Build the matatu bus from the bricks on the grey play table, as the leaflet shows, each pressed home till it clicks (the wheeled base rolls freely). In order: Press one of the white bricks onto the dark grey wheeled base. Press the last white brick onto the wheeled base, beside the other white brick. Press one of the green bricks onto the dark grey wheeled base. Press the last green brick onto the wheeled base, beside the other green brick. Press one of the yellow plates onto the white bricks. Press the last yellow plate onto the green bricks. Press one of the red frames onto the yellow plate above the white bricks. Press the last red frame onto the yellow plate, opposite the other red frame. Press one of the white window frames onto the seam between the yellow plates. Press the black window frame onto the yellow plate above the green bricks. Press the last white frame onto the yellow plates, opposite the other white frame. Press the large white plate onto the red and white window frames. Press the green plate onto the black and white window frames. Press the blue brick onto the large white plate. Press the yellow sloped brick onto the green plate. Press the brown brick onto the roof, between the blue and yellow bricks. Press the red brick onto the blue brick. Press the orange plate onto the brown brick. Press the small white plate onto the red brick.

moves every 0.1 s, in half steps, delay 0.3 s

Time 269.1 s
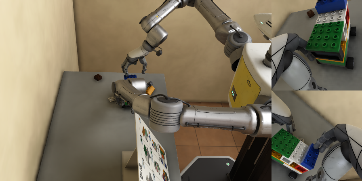C541 R513730545505600501401505492067t512509634i526592635m507593635r489543571e585652614 L503757509514599502569492428075t511495633i525403635m507404635r489457571e534669413

R504538501
R503536503m500504501 Li500503501
R503516503
R504484501m500505501 Li500504501
R502470501
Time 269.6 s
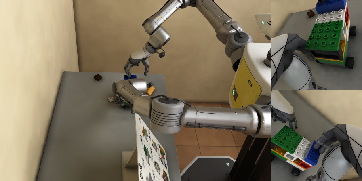C541 R515732544503600500400503491066t512509634i525592635m507589635r489543571e585653615 L503757509513599502569492428076t511495633i525402635m507404635r489457571e534670413

R501474496
Rm500499500 Li499504500
Li499504500
Li499504500
hold
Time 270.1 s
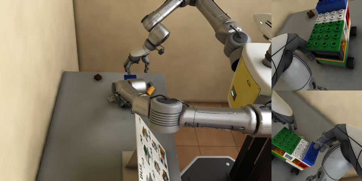C541 R515729545506600501401506492068t512509634i526592635m507594636r489543571e586652615 L503757510513599503569493428075t511495633i526403636m507404635r489457571e534670413

R503502499496500499500 L504498495
R505508497488502498500e506500502 L505488491
R504510499488504498500 L505488491
L506498495i500499500
L507508498i500498500
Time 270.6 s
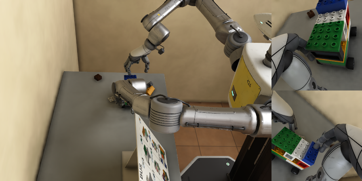C541 R515729545507600501401507491067t512509634i526592635m507593636r489543571e586652615 L503757509513599502569492428075t511495633i526404635m507404635r489457571e534669413

L504510499i500497500
R501506496 L503510497
R501518496 Li500499500
R501528498
R502530501
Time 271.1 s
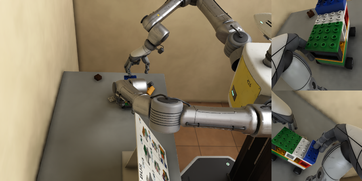C541 R516730545508600494401508493067t512509634i526592635m507593636r489543571e588651616 L504756509514599502569492428075t511495633i526404636m507404635r489457571e534669413

R504536501 Li499502500
R504534501i500502501
R504514501i500503501m501504500
R504482501 Li500502500
R503468499i500503501m501504500
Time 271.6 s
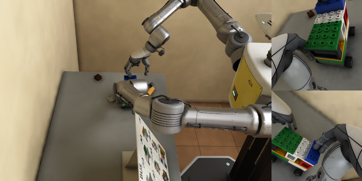C541 R515733544504600494400504493065t512509634i526590635m506590635r489543571e587653616 L504757508513599503569493428076t511495633i526402635m507404635r489457571e534669412

R501474496i500501500m500500501
Ri500499500m499499500 Li498504501
R503494497
R503496499 Li498505501
hold
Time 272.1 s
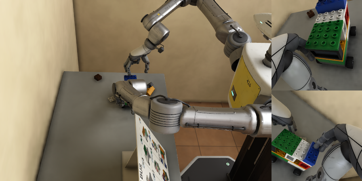C541 R515729545508600494401507493069t512509634i526594636m507594635r489543571e588651616 L503757509513599503569493428076t511495633i527402635m507404635r489457571e534669412

Rt500498500i500502500m500502500 L503504497i499505501
R503498499500506500500t499495500i500505500m500505500 L501496496i499505500
R504498499502512501500t499494500i500506500m500506500 L497482495
R508498500502520501500i500505500 L488454498i500504500
R513498500503528499500 L481432500i501499500
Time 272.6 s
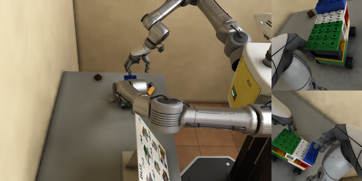C541 R516728545508600495401508493068t512509634i526593636m506593635r489543571e588651616 L504757509513599503569493428075t511495633i525403636m507404635r489457571e534669412

R515498500504534499500 L488440498i501497500e503474499
R512500502504536499500 L497458497
R512500502504538499500e469496484 L503456499
R512498502504538499500e468494482 L504444499i500499500
R514498502506536500500 L510438495
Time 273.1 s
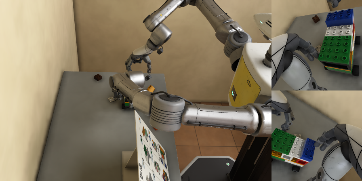C541 R517728545508600494401508511080t511503634i526599636m506599635r489543571e586651614 L501747509514599502569492428073t511495633i525407636m507404635r489457571e535664411

R515500500504536499500 L523444488499500502500
R513498500504536499500 L544460478
R514500502504536499500 L565476466501500504500
R514500502504536499500 L580490458500500506500
R515498500504536499500 L590500455498500506500
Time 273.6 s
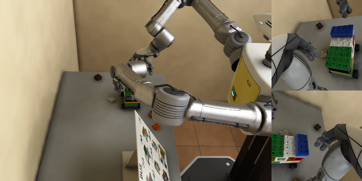C541 R520729547506600495412507548080t511503634i526599636m506599635r489543571e579650611 L502732508513599501569492428075t511495633i525404636m507404635r489457571e536654408

R512498502504538499500 L593506456498502506500
R512500502504538499500 L593510456498502506500
R512500502504536499500 L594514454498500506500
R512500502504536501500 L594516454498500506500
R514500502502536501500 L589516456496500505500
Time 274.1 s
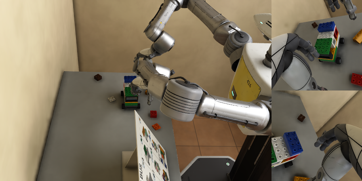C541 R523729548504600496434506575080t511503634i526599636m506599635r489543571e571651606 L523730497507600502569496428075t511495633i525404636m507404635r489457571e541640400

R514500502502536501500e478502483 L581516460496500505500e499500496
R512500502503536499500e477496480 L564514470499500504500e498504499
R512498502503536499500e480484477 L542508480499500502500
R512498502502536501500e483474474 L521504488
R512498502504538501500e482478476
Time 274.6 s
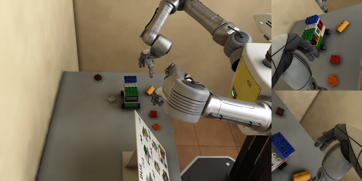C541 R527729549503600497464504593080t511503634i526599636m506599635r489543571e565653601 L546734486501600501569500428075t511495633i525404636m507404635r489457571e543637396

R512498502502538501500e486480479
R514498502502536501500e488486484
R513498504502536501500e490490484
R512498502502536501500e490488484
R512498502502536501500e493492489 L503498499
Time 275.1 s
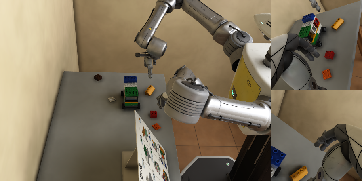C541 R529729550501600498499502600080t511503634i526599636m506599635r489543571e561647596 L551735483500600501569500428075t511495633i525404636m507404635r489457571e543637396

R512500502500536500500e494502494
R512508502500532500500
R510520501502526501500
R508538500500518500500
R504554499500510500500
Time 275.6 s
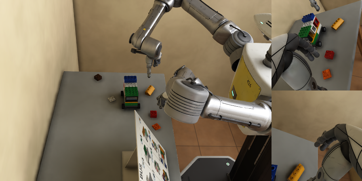C541 R532729551500600499533501595080t511503634i526599636m506599635r489543571e560645593 L551735483500600500569500428075t511495633i525404636m507404635r489457571e543637396

R503566499
R503572499
R503570499
R503564499
R503548499
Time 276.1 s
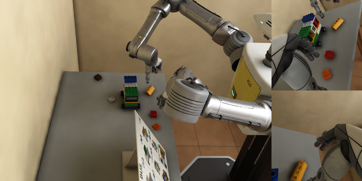C541 R533739551500600500546500589080t511503634i526599636m506599635r489543571e556652592 L551735483500600500569500428075t511495633i525404636m507404635r489457571e543637396

R503530497
R503512499
R503502499
hold
hold
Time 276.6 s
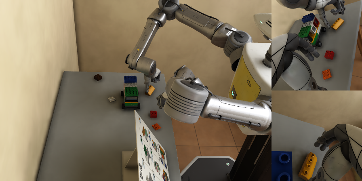C541 R533757551500600500546500589080t511503634i526599636m506599635r489543571e552661590 L551735483500600500569500428075t511495633i525404636m507404635r489457571e543637396

R501512496t501503500i500498500m500496500
R501528496t501505500i500496500m500495500e488512486
R503528499m500495500e489514488
R503518499t501505500i500496500m500495500
R503510499t501504500i500496500m500495500
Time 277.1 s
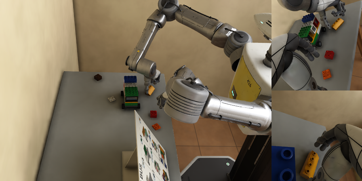C541 R534760551500600500546500589077t511504634i526598636m506597635r489543571e551662590 L551735483500600500569500428075t511495633i525404636m507404635r489457571e543637396

R501506498t501504500i500496500m500495500
Rt501504500i500496500m500495500
Rt501504500i500496500m500495500
Rt500499500i500496500m501500500
R503498499t500499500i500495500
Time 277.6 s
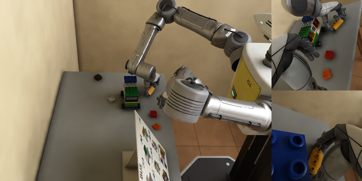C541 R534764551500600500546500589064t512511634i526593636m506590635r489543571e550665589 L551735483500600500569500428075t511495633i525404636m507404635r489457571e543637396

Ri500495500
Ri500495500
Rt501509500i499497500m499496500
Rt502525497i499490499m499489498r500501497
Rt503539492i498483497m499482496r500500497
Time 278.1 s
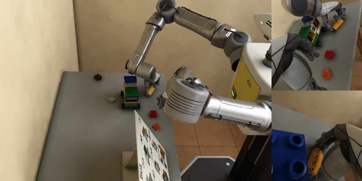C541 R534764551500600500546500589062t512510634i526588636m507589635r489543571e550665589 L551735483500600500569500428075t511495633i525404636m507404635r489457571e543637396

Rt503541490i498480496m500481495r500500497
Rt504541490i498478496m500479495r500500497
R503488499t503541489i498478496r500500497
R503472499t503541489r500500497
R501452498t503541489r500501497
R501436498t503541489r500501497
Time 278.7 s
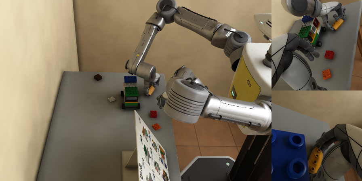C541 R534764551500600500546500589057t513514634i526587635m507587635r489544567e550665589 L551735483500600500569500428075t511495633i525404636m507404635r489457571e543637396

R503426499t503541489r500501497
R503422499t503541489
R503420497t503541489r500501498
R501422496t503541489
R498430493502504501500t503541489r500501499
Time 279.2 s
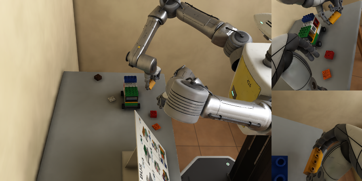C541 R533753551500600500546500589057t513514634i526587635m507587635r489545563e553657591 L551735483500600500569500428075t511495633i525404636m507404635r489457571e543637396

R493442489502510501500t503541489m499479494r500501499e503470490
R484462478501520498500t503541489
R477480466501528498500t503541489
R473492460500532500500t503541489
R471496459500536500500t503541489
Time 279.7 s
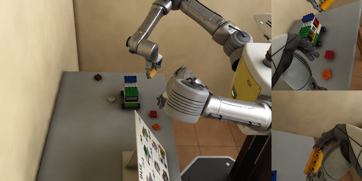C541 R533732550499600500549500587057t513514634i526587635m507587635r489546560e558647593 L551735483500600500569500428075t511495633i525404636m507404635r489457571e543637396

R471498459500538500500t503541489
R471500458499536502500t503541489
R471500458499536502500t503541489
R471498458499538502500t502541489
R471498458499538502500t502541489
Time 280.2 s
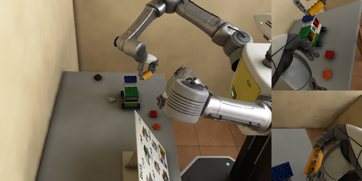C541 R526729541501600500571499570057t513514634i526587635m507587635r489547560e550649584 L551735483500600500569500428075t511495633i525404636m507404635r489457571e543637396

R471498458499536502500t502541489
R471498459499536502500t502541489
R471498459497536501500t502541489
R473500460497534501500t502541489
R477504466500530500500t502541489
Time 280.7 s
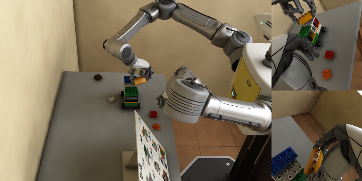C541 R516729529500600501592500538057t513514634i526587635m507587635r489547560e544654576 L551735483500600500569500428075t511495633i525404636m507404635r489457571e543637396

R484506476500522500500t502541489
R492506485499514502500t502541489e493504487
Rt502541489
R501498496t502541489
Rt502541489
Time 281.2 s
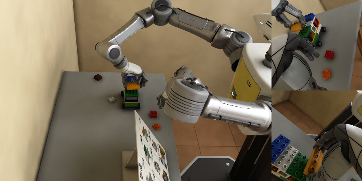C541 R509730520501600500600499510057t513514634i526587635m507587635r489547560e540658571 L551735483500600500569500428075t511495633i525404636m507404635r489457571e543637396

Rt502541489
Rt502541489
R502504501t502541489
R502510501t502541489
R503518499498500499500t501541489
R501522498t501541489
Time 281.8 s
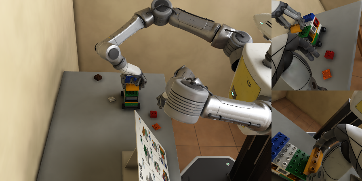C541 R508731519500600500600500507057t513514634i526587635m507587635r489547560e540658570 L551735483500600500569500428075t511495633i525404636m507404635r489457571e543637396

R501520498t501541489
R503514499t501541489
Rt501541489
Rt501541489
R502498501t501541489
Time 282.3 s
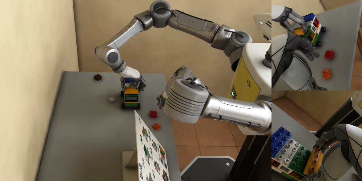C541 R508736519500600499600500507057t513514634i526587635m507587635r489547560e539661570 L551735483500600500569500428075t511495633i525404636m507404635r489457571e543637396

Rt501541489
Rt501541489
Rt501541489
R503500499497500501500t501541489
R503502499t501541489
R504502499t501541489i499478496
R505502497t501541489
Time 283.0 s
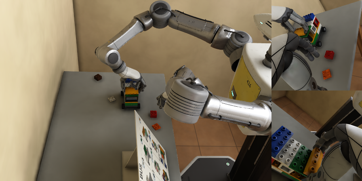C541 R508737519500600499600500507057t513514634i526587635m507587635r489547560e539661570 L551735483500600500569500428075t511495633i525404636m507404635r489457571e543637396

R503500499t501541489
R501500498t501541489
Rt501541489
Rt501541489
R503504499t501541489
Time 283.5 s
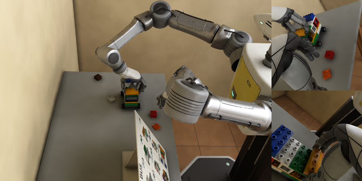C541 R508737519499600498600501507057t513514634i527587635m507587635r489547560e539662570 L551735483500600500569500428075t511495633i525404636m507404635r489457571e543637396

R503508499t501541489
R502514501t501541489
R502522501t501541489
R500524500t501541489m499480495
Rt501542489i497479497
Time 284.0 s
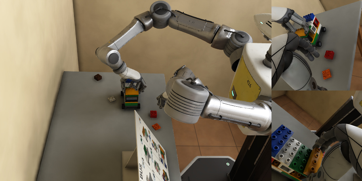C541 R508738519500600498600501507057t513514634i527587635m507587635r489547560e539662570 L551735483500600500569500428075t511495633i525404636m507404635r489457571e543637396

R499512502t504542489
R499502502t504542489
R502498501t504542489i498479496
Rt504541489
Rt504541489
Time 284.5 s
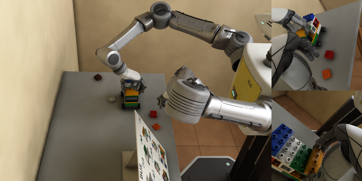C541 R508739519500600498600501507057t513513634i526586635m507587635r489547560e539663570 L552735483500600500569500428075t511495633i525404636m507404635r489457571e543637396

Rt504541489
Rt504542489
Rt504542489
Rt501522497i499489499m499489498
Rt500500499i500499500m500499500
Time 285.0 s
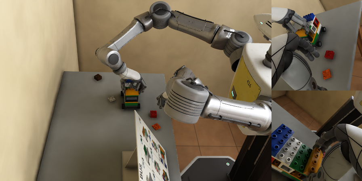C541 R508738519500600498600500507057t513513634i526587635m507587635r489547560e539662570 L551735483500600500569500428075t511495633i525404636m507404635r489457571e543637396

Rt500499500i500501500m500501500
hold
Rt500501500i500501500m500501500
Rt500499500i500501500m500501500
Rt499496500i500505500m500505500r500500501
Rt499495500i499507500m500507500r500498505
Rt500498500i499504500m500505500r500497507
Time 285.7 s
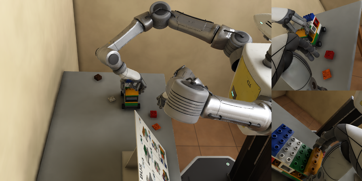C541 R508739519500600498600500507062t512511634i526589635m507589635r489547560e539662570 L551735483500600500569500428075t511495633i525404636m507404635r489457571e543637396

Rt500501500i499500500m500501500r500497507
R503488499i500498500m500497500r500499506
R503470499t500502500i500498500r500500504
R492460500501500503500r500500503
R477464499501500504500
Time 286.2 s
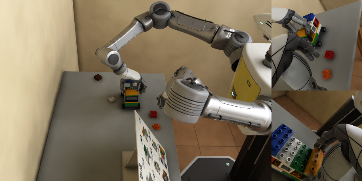C541 R508738519500600498600501507070t512508634i525594635m507595635r489543567e539662570 L551735483500600500569500428075t511495633i525404636m507404635r489457571e543637396

R465474499501500509500r500500501
R458486500501500511500
R465500499501500509500
R484516499
R499526497
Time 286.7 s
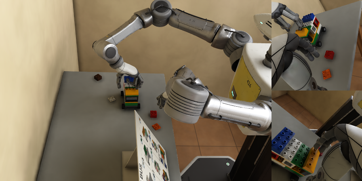C541 R502731519495600499600505507067t512509634i525592635m507592635r489543571e539659569 L551735483500600500569500428075t511495633i525404636m507404635r489457571e543637396

R504528499
R504528501
Rm500502501
R499510502
R499478502i501503501
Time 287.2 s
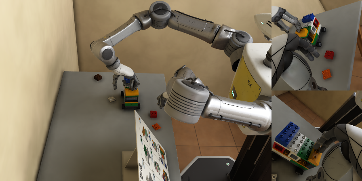C541 R499733519494600499600506507065t512509634i525590635m507590634r489543571e538660566 L552735483500600500569500428075t511495633i525404636m507404635r489457571e543637396

R502462501i501503501m500503501
R504468499i500501500
Ri500499500m499500500 L507496498499500502500
Rm500499500
hold
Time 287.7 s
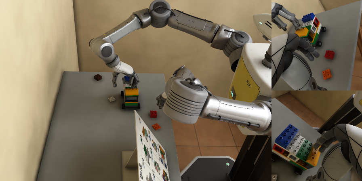C541 R498729519493600499599507507068t512509634i526593636m507593636r489543571e538659567 L551735483501600500569500428075t511495633i525404636m507404635r489457571e543637396

hold
Lt500499500i500499500
Lt502489502i501490498m500495501r500500501
Lt507458501i502471492m500480500r500501517
Lt513429489i502458483m499459495r497473551
Lt517414466i502459478m498441478r493417551
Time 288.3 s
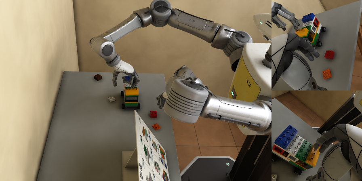C541 R499728519492600499599508507067t512509634i526592636m507592636r489543571e539658567 L551735483500600500569500428075t511495633i525404636m507404635r489457571e543637396

Li501472480m498453476r493394520
Lt508468476i501485486r495417487
Lt501496496i500494495m499496496
Lt500501501i501503503m499511509r499489491
Lt499505502i502513512m500556524r501522514
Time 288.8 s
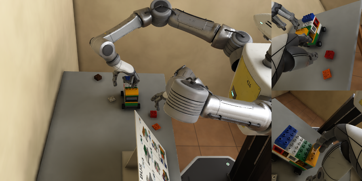C541 R499728519492600499599508507067t512509634i526592636m507592636r489543571e539658567 L551735483500600500569500428042t528406611i528354614m506343619r483384630e543637396

Lt499507499i503523518m501605499r505583514
Lt498513497i502527517m501602454r508610473
Lt498512497m500562437r507581436
Lt499508499i500511505
Lt499504501i500504502
